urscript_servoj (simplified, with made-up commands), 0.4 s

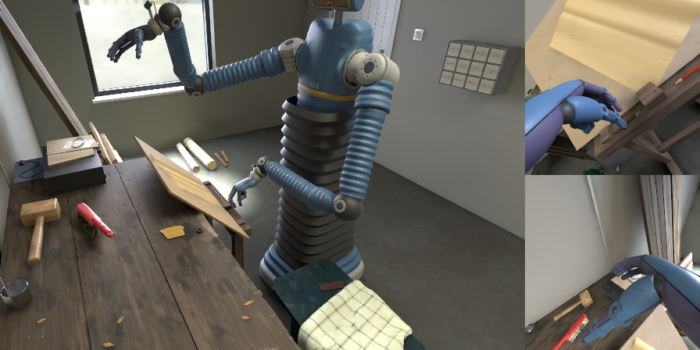R joints 63 39 -28 113 28 -105 109, 793 -297 1341, 65 41 -64, 47 -88 -8, 116, tips 15 -27 139, 23 111 142, 6 111 142, -11 112 137. L joints 27 19 -87 110 -19 -84 85, 414 -139 633, 18 -7 -98, -98 9 -19, 18, tips 15 -32 144, 24 -64 143, 6 -66 143, -9 -36 57. Torso joints 446. Camera 1142 1066 1569, -51 -71 -48, -81 58 1
right: servoj([1.1050, 0.6777, -0.4926, 1.9689, 0.4905, -1.8251, 1.9106])
right: rq_move(0)
right: set_thumb([0.015, -0.027, 0.139])
right: set_index([0.023, 0.111, 0.142])
right: set_middle([0.006, 0.111, 0.142])
right: set_ring([-0.011, 0.112, 0.137])
left: servoj([0.4790, 0.3268, -1.5187, 1.9144, -0.3359, -1.4628, 1.4911])
left: rq_move(215)
left: set_thumb([0.015, -0.032, 0.144])
left: set_index([0.024, -0.064, 0.143])
left: set_middle([0.006, -0.066, 0.143])
left: set_ring([-0.009, -0.036, 0.057])
set_torso([0.446])

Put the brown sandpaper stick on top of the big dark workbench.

right: servoj([1.1044, 0.6781, -0.4922, 1.9677, 0.4907, -1.8238, 1.9101])
left: servoj([0.4726, 0.3381, -1.5274, 1.9388, -0.3689, -1.4727, 1.4992])
left: set_index([0.023, -0.064, 0.142])
left: set_middle([0.006, -0.065, 0.143])
